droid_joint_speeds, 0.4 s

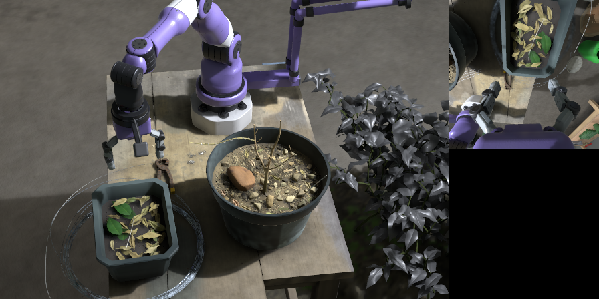R joints 32 28 68 -1 83 -44, 324 -203 188, 1 0 -100, 21 -98 0, 82. Camera 1344 -163 1200, -71 9 -70, 12 99 1

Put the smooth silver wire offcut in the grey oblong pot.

[0.00, -0.09, 0.06, -0.01, 0.04, 0.00, 0.00]
